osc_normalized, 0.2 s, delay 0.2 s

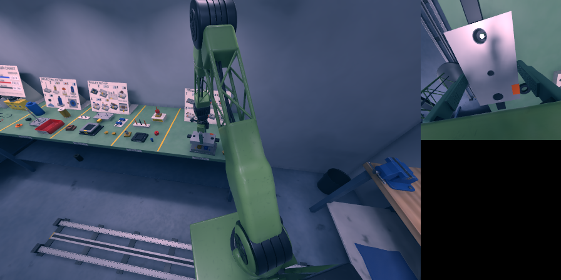R 748 56 129, 0 0 -100, 91 -41 0, 104. Base. Camera 19 176 858, 67 -16 -72, -23 -97 0

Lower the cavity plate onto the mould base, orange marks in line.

[0.002, 0.000, -0.030, 0.000, 0.000, 0.000, -0.81, 0.000, 0.000, 0.000]
